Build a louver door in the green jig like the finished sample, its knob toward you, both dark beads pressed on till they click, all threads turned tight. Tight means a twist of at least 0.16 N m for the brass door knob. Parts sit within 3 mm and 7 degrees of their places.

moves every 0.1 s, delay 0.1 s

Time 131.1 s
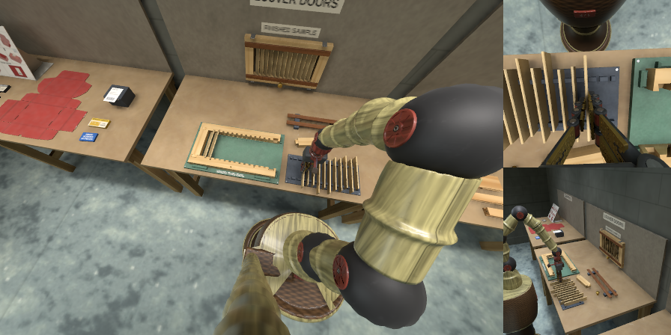C566 R564697337500600501402500518005e554542279 E511566

R467474511501500508500
R456486516502500511500
R450495519503500513500
R447499520503500514500
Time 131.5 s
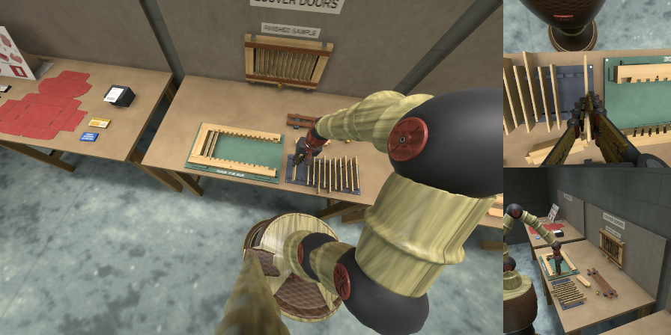C566 R549688343489599503402489518005e550538274 E511566

R447499519503500514500
R447499518504501514500
R447498518504501514500
R447498519504500514500
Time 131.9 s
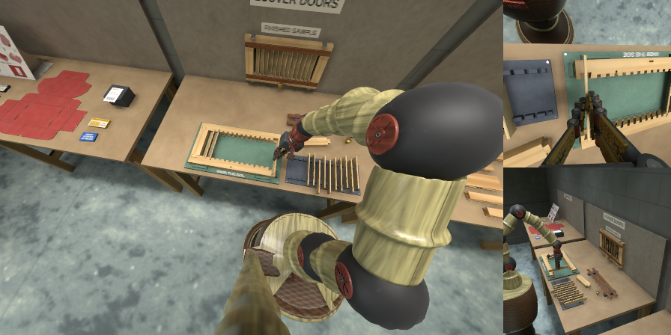C566 R526689351472596507406471518005e547541278 E511566

R448499519504500514500
R448499519504501514500
R447498519504500514500
R447498518504500514500
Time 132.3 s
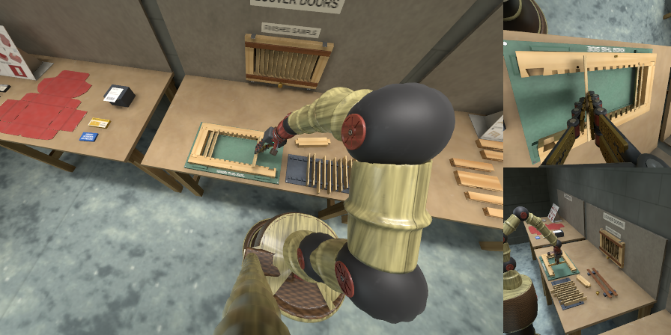C566 R503689359455588511413453517005e543546284 E511566

R448498518504501513500
R449498519504501513500
R450498518504500513500
R454502516504500512500
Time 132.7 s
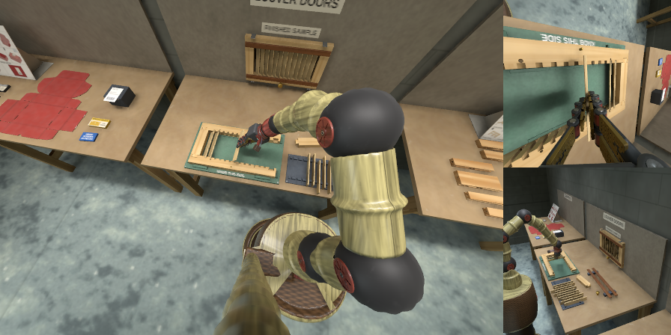C566 R480689368440578515423438515005e537553290 E511566

R460507513503501509500
R470511508502501506500
R480512504
R489508501
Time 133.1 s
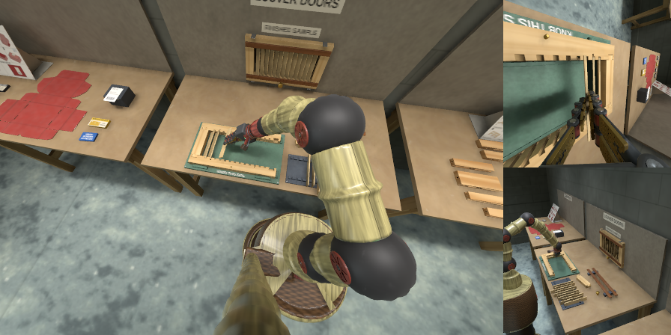C566 R465693373432571517430430513005e532561296 E511566

R495504499
R499501499
hold
hold
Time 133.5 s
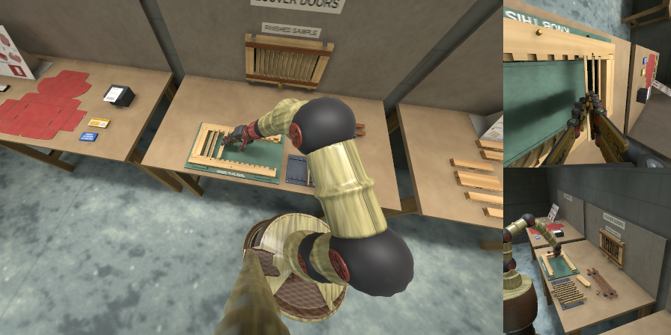C566 R462695373432571518430429513005e530564298 E511566

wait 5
R501497498
hold
hold
hold
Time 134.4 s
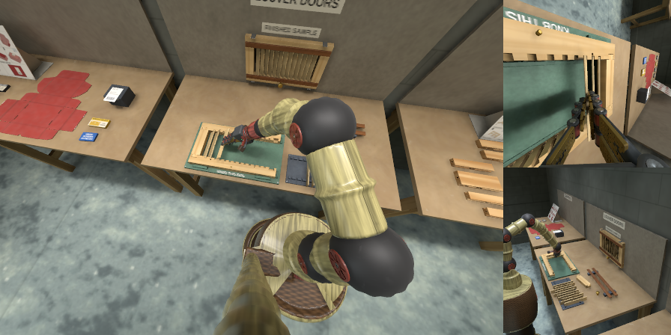C566 R462695373432571518430429513005e530564298 E511566

R498500499
R495502499
R494504498
R494503498
R495503498
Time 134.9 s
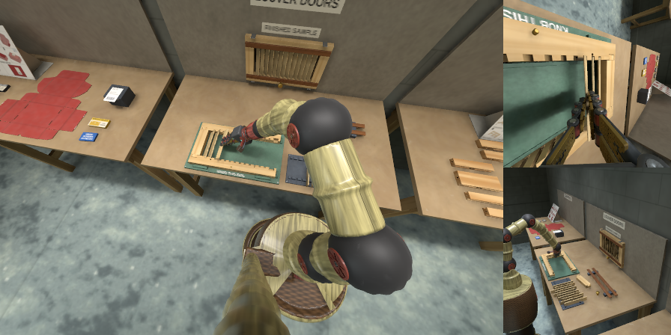C566 R460696373432571518430430513005e529565298 E511566

R495504499
R494507500499499501500
R491509502498498501500
R489510503498498501500
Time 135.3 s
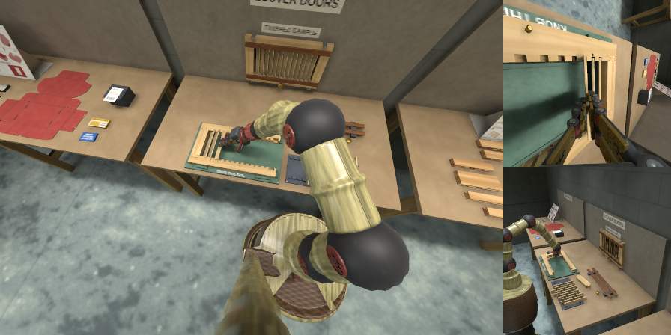C566 R457699373431571517430429513005e527567301 E511566

R491508502498498500500
R495504500
R498501499
hold
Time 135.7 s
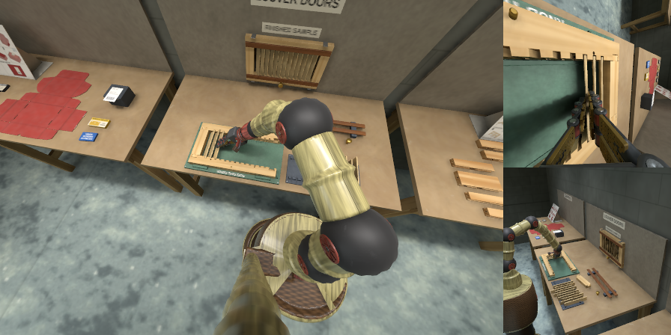C566 R454703374431571512430430513005e525571304 E511566

hold
hold
R500498499500500500510
R501498499500500500507
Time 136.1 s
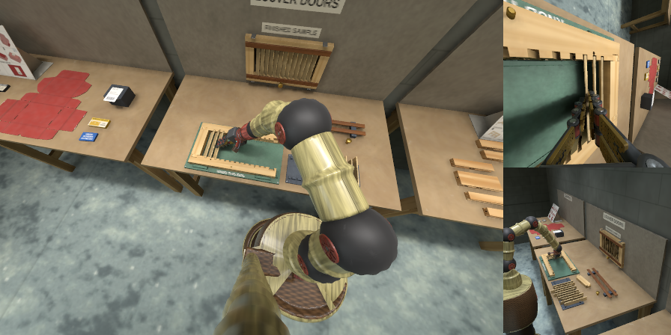C566 R453704375431571513430429513005e524572305 E511566

hold
hold
hold
hold
